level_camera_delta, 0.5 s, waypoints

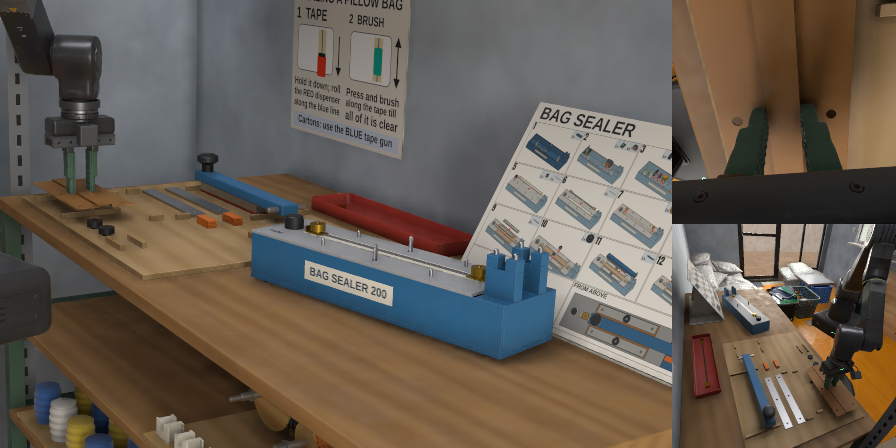R -430 411 1894, 0 100 0, 84 0 55, 24. Base. Camera 461, 1 24 97, 100 -4 0

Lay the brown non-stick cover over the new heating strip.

R633455380500493500476 B500500500
